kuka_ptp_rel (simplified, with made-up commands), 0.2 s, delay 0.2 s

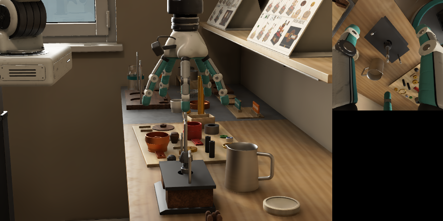R joints 39 32 91 0 56 -127, 515 -365 245, 0 -1 -100, 3 100 -1, 158, tips 0 -90 147, 86 -28 147, 53 72 147, -53 72 147, -86 -28 147. Torso joints 761. Base. Camera 471 -1559 488, 0 97 -22, 100 0 -1

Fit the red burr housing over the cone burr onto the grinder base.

PTP_REL {A1 -1.51, A2 -1.57, A3 2.16, A4 -0.01, A5 -0.54, A6 0.79}
GRIP(140.3)
SET_thumb({thumb_x 0.0, thumb_y 6.4, thumb_z -0.5})
SET_index({index_x -6.5, index_y 2.3, index_z -0.3})
SET_middle({middle_x -4.4, middle_y -6.1, middle_z -0.3})
SET_ring({ring_x 4.4, ring_y -5.8, ring_z -0.3})
SET_little({little_x 6.5, little_y 2.4, little_z -0.1})
